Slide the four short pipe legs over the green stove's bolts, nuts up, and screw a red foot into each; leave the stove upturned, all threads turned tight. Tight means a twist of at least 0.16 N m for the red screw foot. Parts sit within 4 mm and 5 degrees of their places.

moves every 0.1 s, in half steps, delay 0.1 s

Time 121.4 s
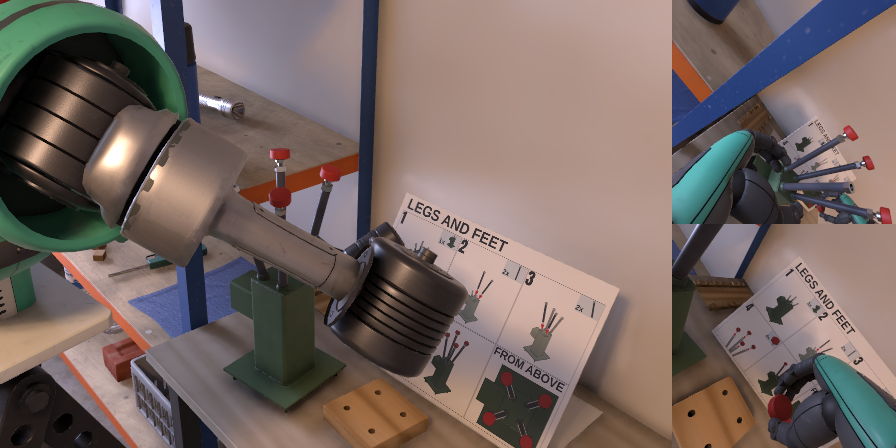C529 R525670486507600495545501589024t515527624i524565625m507566625r490543556l478541551e515590386 L441639524591504460464462415044t514483624i524424625m506424625r490460566l478461559e320583508

R453396515490460494500t501515496i499494498m499492497 L512494481499476465500
R450398517488460493500t501514497 L517498479499472470500
R445400519489460496500t501512497i499495499m500493498 L522502479500468474500
R442402522489460496500i499496499e515460528 L522506479500466478500
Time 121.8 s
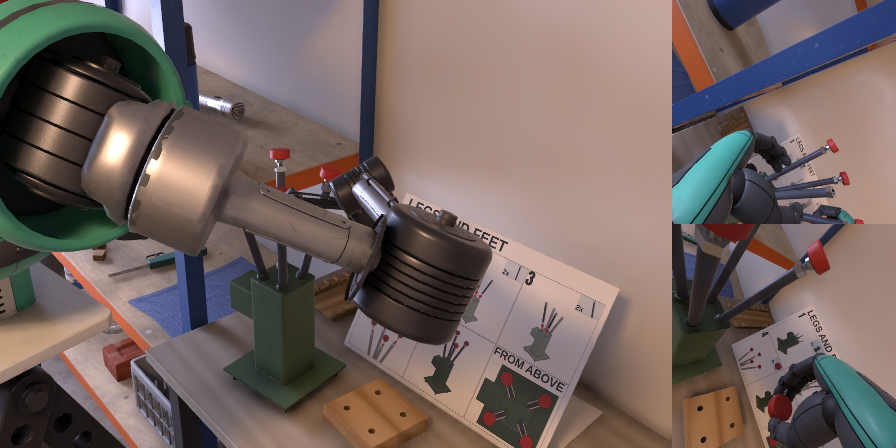C529 R515647489515598491516507599024t515526624i524565625m506566625r490543556l478542551e519580387 L443637520595480478473470408044t514483624i524424625m506424625r490460566l478461559e323599496

R438402525491458496500t501511497m500494498e514460536 L522508479500464483500
R434404525491458496500t501510498 L522508479500462489500
R429408525490458498500t500509498i499496499 L522510479500460496500
R426410528492458499500 L522508479502458501500
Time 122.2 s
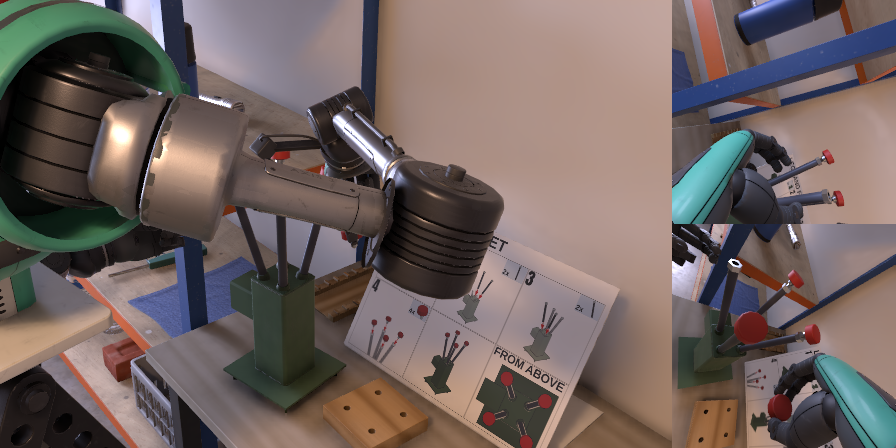C529 R502628493521597490488513598024t515526624i524566625m506566625r490543556l478542551e522573395 L448638517595470502493473404044t514483624i524424625m506424625r490460566l478461559e329612480

R425412530492460499500 L521508480505458504500
R423418531493460501500 L520510482506460507500
R417424535493460501500t501511498 L519510484507462509500
R411432538495460502500 L519510484508462512500
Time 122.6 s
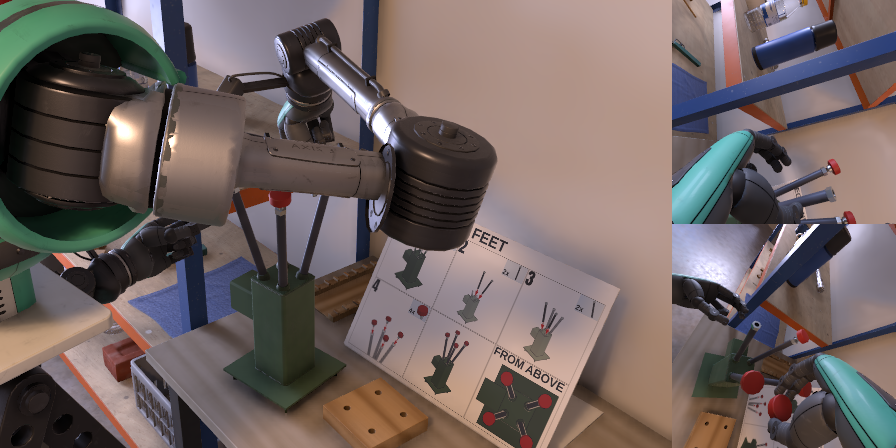C529 R487611499524597492461517590025t515526624i524566625m506566625r490543556l478542551e520568408 L452641515592472528522476405044t514483624i524424625m506424625r490460566l478461559e339621464

R408446541497458501500e475478578 L519512484510464513500
R407466542497458503500e469482578 L521514485510466513500e568518460
R413496545497460503500t500508498i500497499m500495498 L521514485508472512500e559514481
R424530543497462501500t500507498 L517512490505478509500e547512495
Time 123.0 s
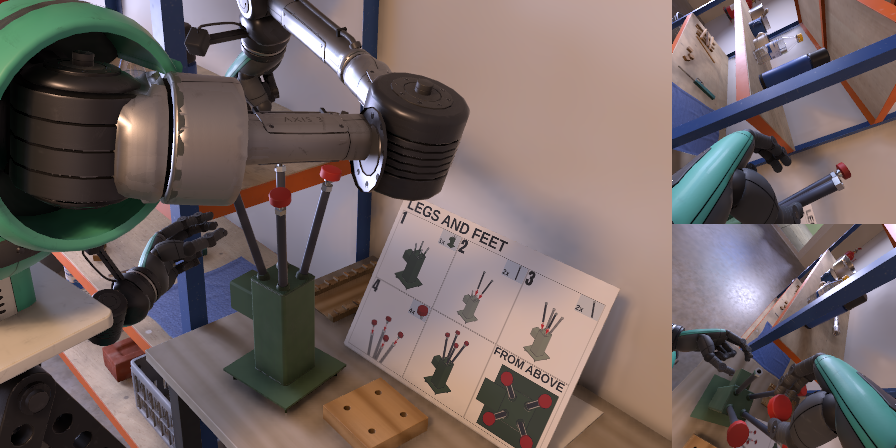C529 R471602507525597495439519577024t515526624i524566625m506566625r490543556l478542551e516565420 L455643512586477546543484411044t514483624i524424625m506424625r490460566l478461559e349624456

R445556536499466502500t500506499i500498500m500496499r500500501 L509508493503488503500e527506502
R466570525501472503500t500508498m500495498l501499501
R484562513501480503500t500512497i499496499m500494498
R496544505t500511498 L500498500500500500500
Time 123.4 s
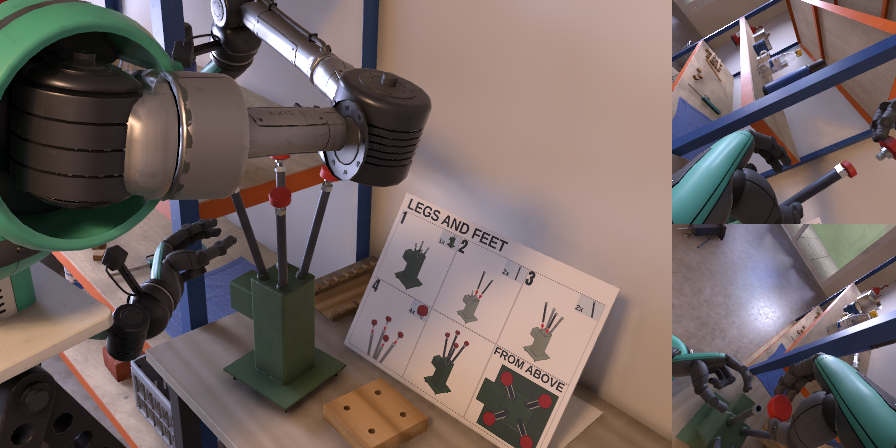C529 R459613515524597500421519559025t515526624i524566625m506566625r490543557l478542552e509570430 L457645511581479554553488416044t514483624i524424625m506424625r490460566l478461559e355625456

R502522501502496501500t500509498r500500499l500500499
Ri499497499 L500500500
Rt501508498m500495498
hold
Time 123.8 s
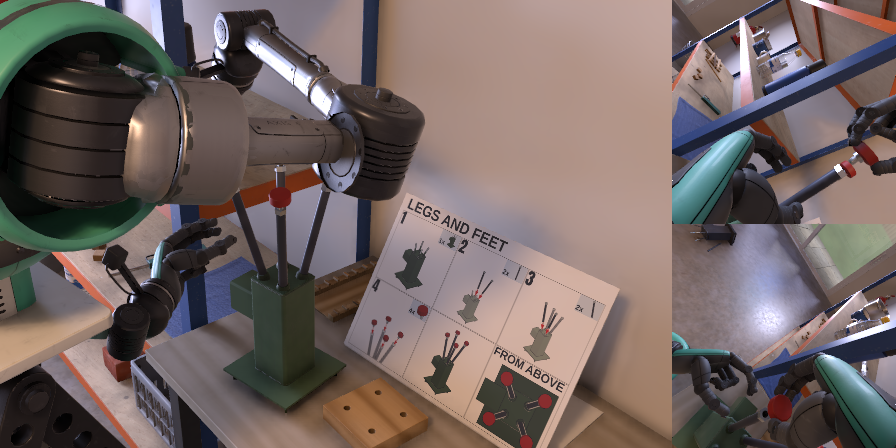C529 R459617515523597502419519556025t515526624i524566625m506566625r490543556l478541551e509572430 L457645511581479554553488416044t514483624i524424625m506424625r490460566l478461559e355625456

hold
R501502498501500498500t500512497i499496499m500494498
R501508496501500496500t500514497i499495499m500493498
R502512494502500494500i499494499
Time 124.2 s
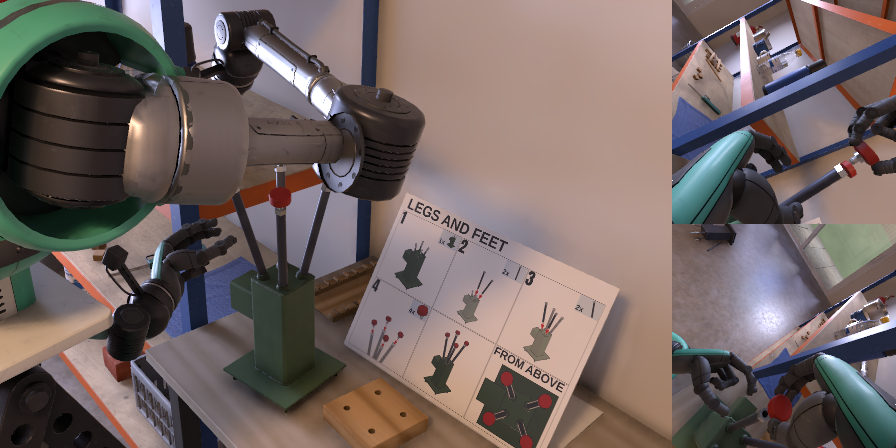C529 R459617515524597502419519556025t515526624i523566625m506566625r490543556l478541551e509572429 L457645511581479554553488416044t514483624i524424625m506424625r490460566l478461559e355625456

R501514496502500494500m500492497
R503514497t501511497i500495498m500493497
R503512499t501508498i500497499m500494498
R502510501t500506499i500498500m500496499
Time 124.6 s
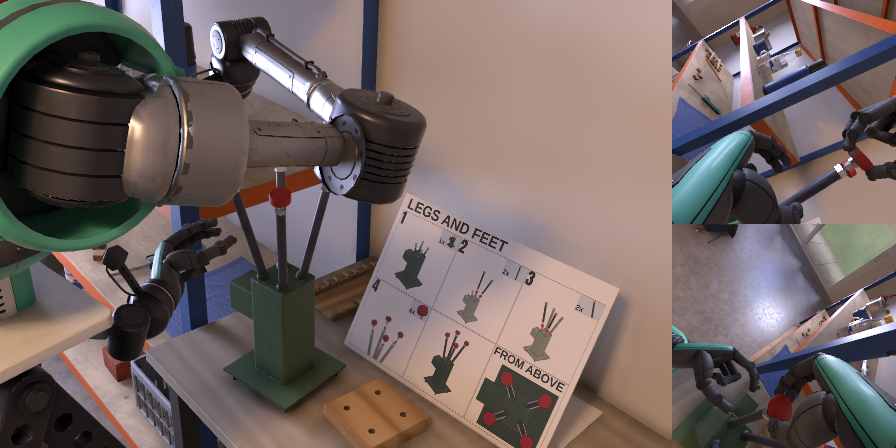C529 R460620514527596503420521556024t515526624i524566625m506566625r490543556l478541551e509573429 L457645511581479554553488416044t514483624i524424625m506424625r490460566l478461559e355625456

R502506501t500508498m500495498
Rt500509498i499496499
Rt500508498i499498499
Rt500507499m500496499l501500501
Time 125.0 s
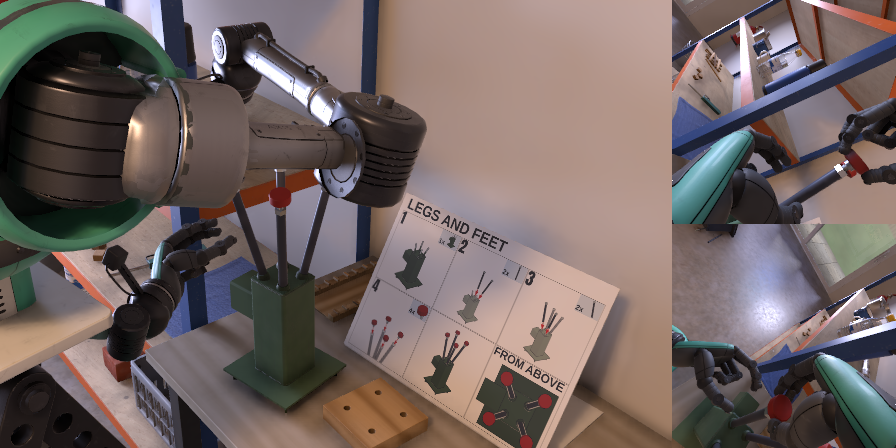C529 R460621514527596503420520556025t515525624i523566625m506566625r490543556l478541551e509573429 L457645511581479554553488416044t514483624i524424625m506424625r490460566l478461559e355625456

Rr500500501
Rt501511497i500496499m500494498
Rt501512497 Lt505498501i500496500m500499500
Rr500501499l500500499 Lt528485499i501480499m500487503r500501505l501500501
Ri499496499 Lt548463487i502458491m500461501r498491535l500500516
Lt547444469i502447478m499440488r493449554l492478541
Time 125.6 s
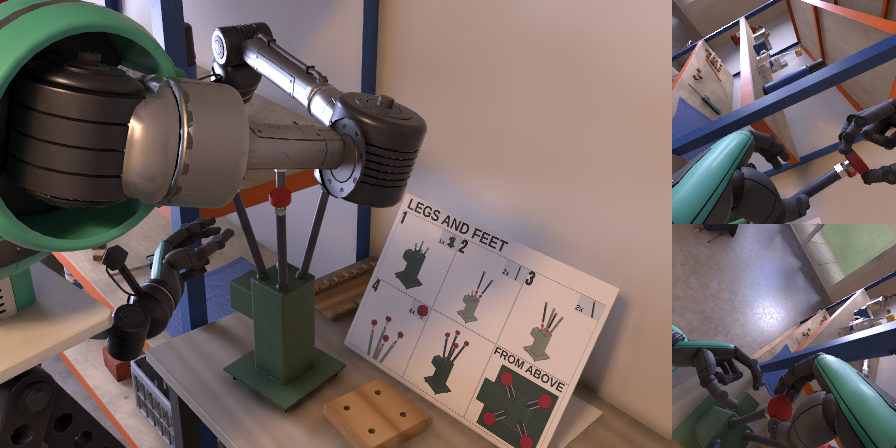C529 R460621514527596503420520556024t515526624i524566625m507566625r490543556l478541551e509573429 L457645511581479554553488416049t545468623i525401624m507406629r490461578l479462564e355625456

Lt520436457i501460477m498443476r493405529l482436536
Lt493449463i501478483m498466478r495414498l479424510
Lt485472480i501491491l488446487
Lt491491494i500499499m500497497r500487491l498480487
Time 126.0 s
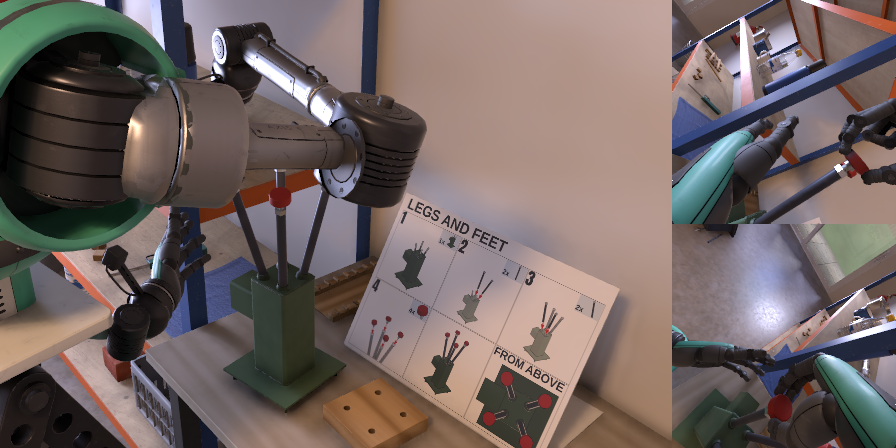C529 R460621514527596503420520556024t515526624i524566625m507566625r490543556l478541551e509573429 L457645511581479554553488416031t562400576i527359600m505349605r483364606l459386594e355625456

Li499516510m500509507r501501500
Lt502503502i497541514m500533516r502519509l502507504
Lt503504504i497549504m500553510r503542509l505526509
Lt504505504i498539495m500548499r503549499l508541504
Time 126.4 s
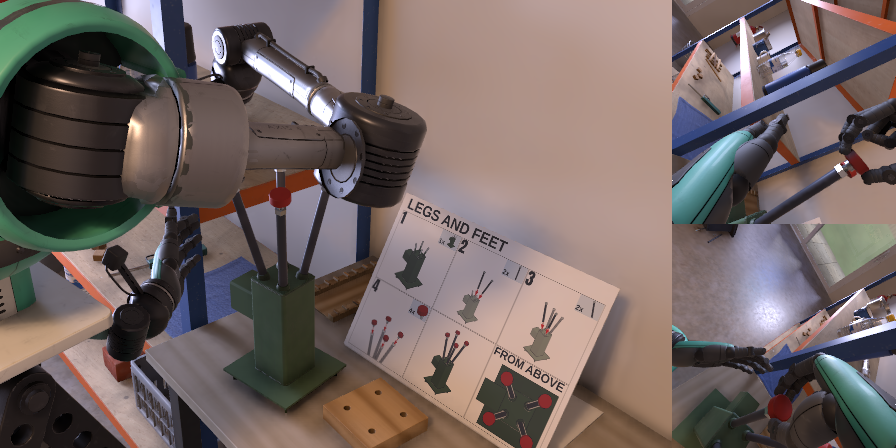C529 R460621514527596503420520556024t515526624i524566625m507566625r490543556l478541551e509573429 L457645511581479554553488416000t562401578i524400612m505385620r485386614l462394597e355625456

Li499518494m500529494r502536492l506536495
Li500507497m500511497l503520493
Lm500506497l501507496
Ll501502498
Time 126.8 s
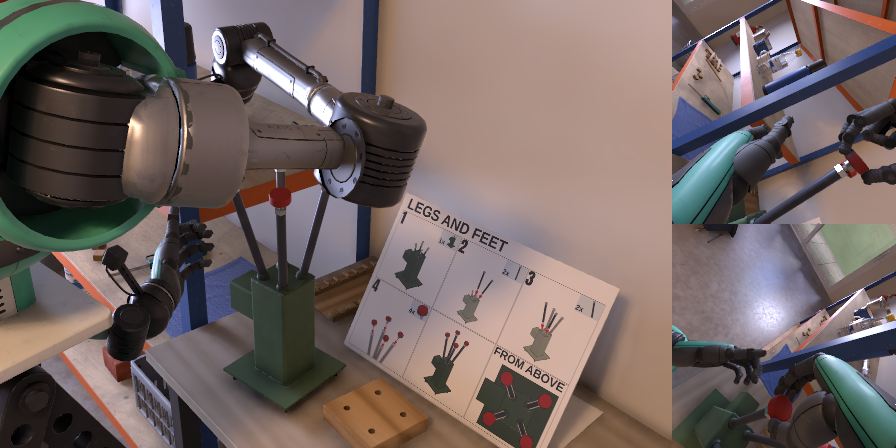C529 R460621514527596503420520556024t515526624i524566625m507566625r490543556l478541551e509573429 L457645511581479554553488416000t564404580i523419606m505414613r487421606l468430592e355625456

L506498502i500501499
L513496505501500503500
L525490512
L537488519
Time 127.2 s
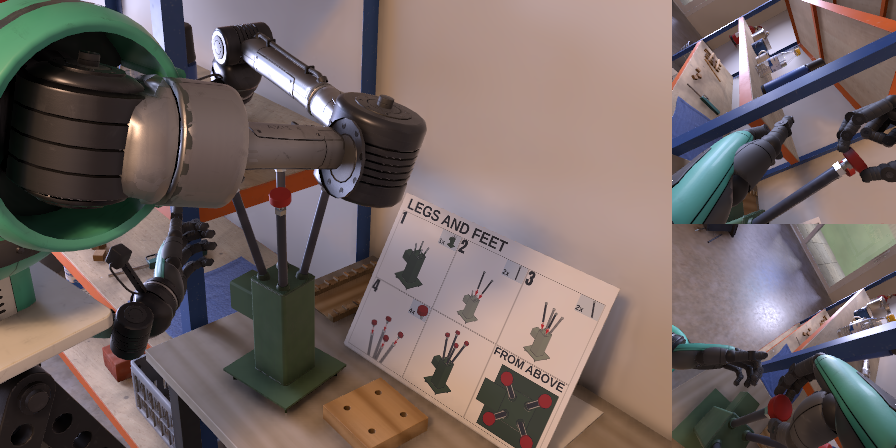C529 R460621514527596503420520556024t515526624i524566625m507566625r490543556l478541551e509573429 L459644512582479554553489416000t564404580i523420605m505416611r487421606l468431591e357625456

L550484525499500502500
L557484525
L555484524
L552488521
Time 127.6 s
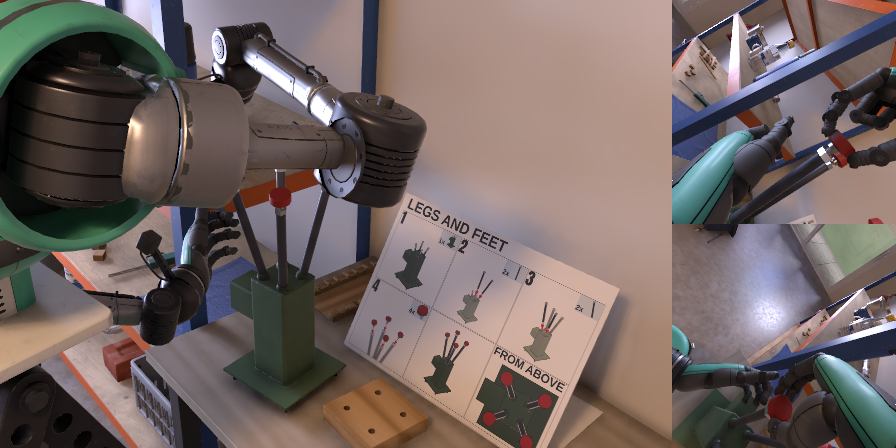C529 R460621514527596503420520556024t515526624i524566625m507566625r490543556l478541551e509573429 L470641517582480554553489416000t564404580i523420605m505416611r487421606l468431591e367626458

L544490514
L538490507
L529492503i499513493m500514492r501514492l501511494
L519494501
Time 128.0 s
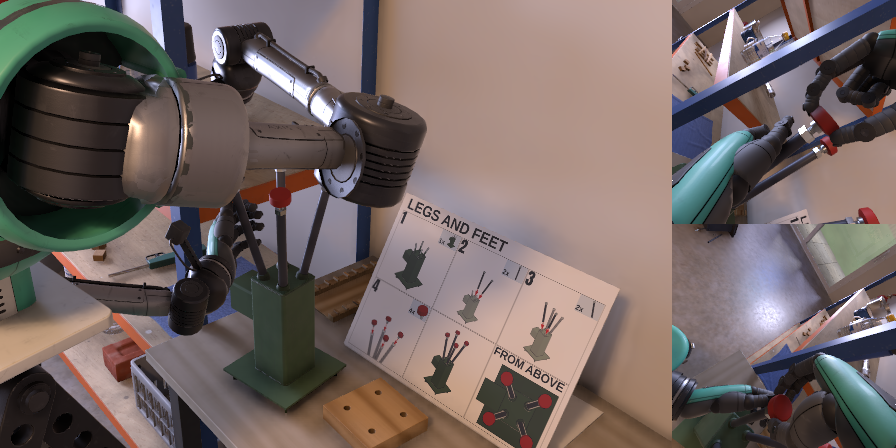C529 R460621514527596503420521556025t514526624i524565625m507566625r490543556l478541551e509573429 L478639519582480554553489416000t564404579i523424603m505420609r487426604l469434589e374626459

Rt502512497 L513496501i500512492m500513491r500512491l501510493
Rt502513497 Li500510491m500511490r500510490l501500500
Ri500498500 L509498499i500509490m500510490r500509490l500498501
R496500499499500502500t503514497 Li500507490m500509489r500508489
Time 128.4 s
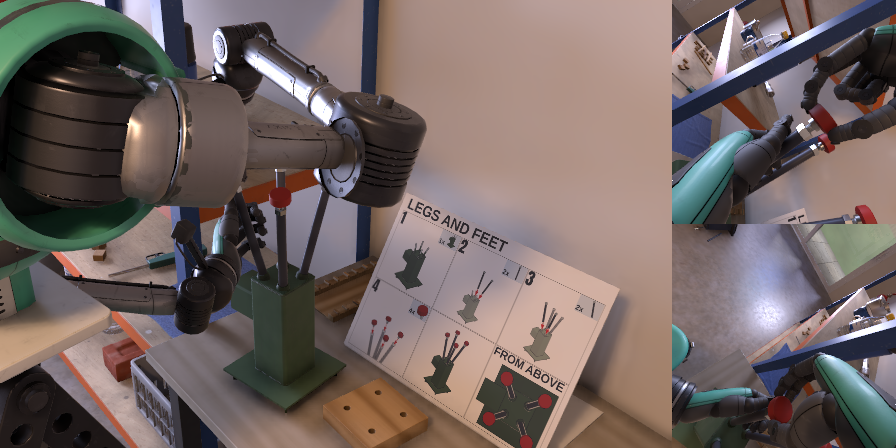C529 R460621514527596503420521557025t514524624i523564625m506565625r490543556l478541551e509573428 L478639519581479554553489416000t564403578i522438592m505436597r488441592l470441585e375626459

R498500499499500504500 Li500506490m500507489r500506489
R499500502498500506500 Li500506490m501507488r501506489
R501500503498500506500t502512498i499499500m500497499 Li500499501m500507488r500500501
R499498502498498506500t501511498 Li500499501m500505490r500499501l500502498
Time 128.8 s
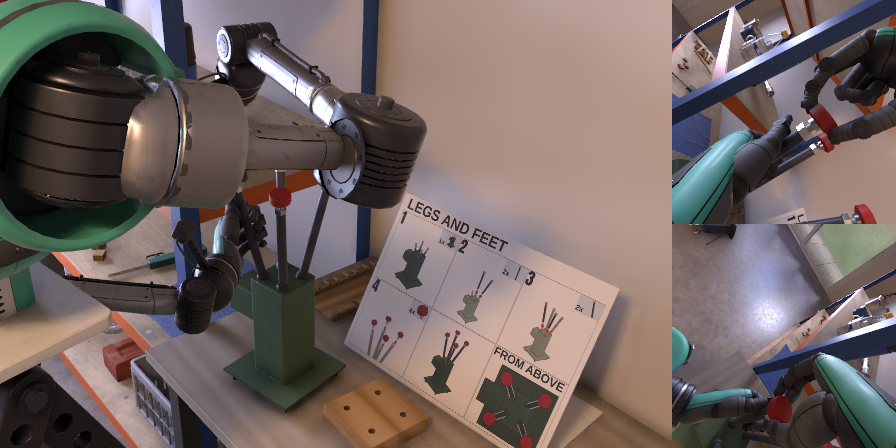C529 R461621515525597502420519557025t515524624i524564625m506564625r490543556l478541551e509573428 L479639519582479554553489416000t564403577i522446581m505446582r488449579l469440586e375626459

R500498500498498506500t500510498i500500499 L504500500i500500499m500500499r500500499
R500498500498500506500t500509498m500498499 Li500501498m500500499r500501498l501502498
R499498502498500506500t500508499i500501500m500499500r500499501l500500501 L504500501i500501497m500500498r500501498l501503498
R499498502t501511497i500499500m500497499 Li500502497r500501497l500503497
